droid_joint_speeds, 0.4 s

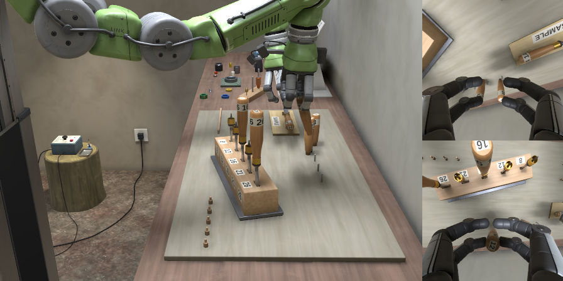R joints -23 33 31 47 127 148 53, 576 40 192, -8 9 -99, -3 100 9, 4, tips 18 -12 128, 18 8 126, -18 17 130, -18 -17 130. L joints 13 2 53 54 147 125 9, 580 266 134, 17 -14 -97, 46 88 -5, 31, tips 18 24 130, 18 -23 131, -18 -24 130, -18 24 130. Torso joints 807. Base. Camera 472 -993 535, -7 92 -38, 100 6 -3

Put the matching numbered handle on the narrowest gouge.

[0.08, -0.04, 0.00, 0.17, -0.10, 0.51, 1.01, 0.97, 0.000, 0.000, 0.000, 0.000, 0.000, 0.000, 0.000, 0.000, 0.000, 0.000, 0.000, 0.000, -0.09, 0.02, 0.05, -0.16, 0.05, -0.33, -1.17, 0.75, 0.000, 0.000, 0.000, 0.000, 0.000, 0.000, 0.000, 0.000, 0.000, 0.000, 0.000, 0.000, 0.010, 0.000, 0.000, 0.000]
